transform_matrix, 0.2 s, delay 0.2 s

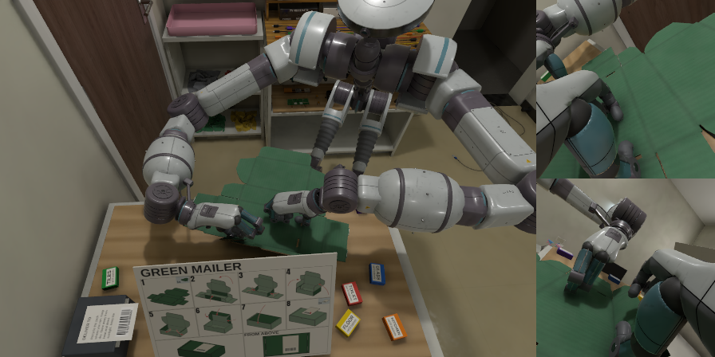R 756 -123 56, -10 61 -79, -11 78 62, 27, tips 25 25 133, 25 91 135, 9 54 93. L 646 -53 11, -1 0 -100, -22 98 0, 22, tips 24 -28 131, 26 -87 132, 8 -54 91. Base. Camera 1091 73 818, -56 -24 -79, -40 91 1
right matrix: -0.989 -0.111 -0.097 0.756 -0.147 0.778 0.611 -0.123 0.008 0.619 -0.785 0.056; gripper: 0.027; thumb: 0.025 0.025 0.133; index: 0.025 0.091 0.135; middle: 0.009 0.054 0.093
left matrix: -0.976 -0.216 -0.009 0.646 -0.216 0.976 -0.003 -0.053 0.009 -0.001 -1.000 0.011; gripper: 0.022; thumb: 0.024 -0.028 0.131; index: 0.026 -0.087 0.132; middle: 0.008 -0.054 0.091
base: 0.000 0.000 0.000

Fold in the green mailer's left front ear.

right matrix: -0.989 -0.111 -0.093 0.738 -0.145 0.777 0.612 -0.147 0.004 0.619 -0.785 0.093; thumb: 0.024 0.025 0.133; index: 0.025 0.091 0.136; middle: 0.008 0.055 0.093
left matrix: -0.976 -0.217 -0.011 0.646 -0.217 0.976 0.001 -0.052 0.010 0.003 -1.000 0.000; gripper: 0.026; thumb: 0.024 -0.026 0.133; index: 0.025 -0.091 0.135; middle: 0.009 -0.054 0.090
